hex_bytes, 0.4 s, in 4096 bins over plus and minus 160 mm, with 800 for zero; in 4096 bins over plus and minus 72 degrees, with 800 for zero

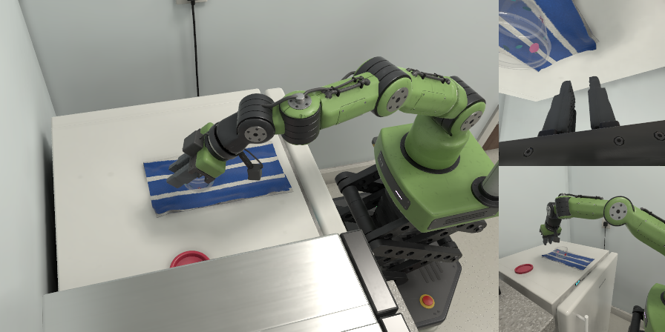R -90 778 602, -64 77 3, -4 1 -100, 21. Camera 882, 5 78 63, 100 -7 0

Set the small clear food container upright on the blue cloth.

9CD5346B172A99F6A1204
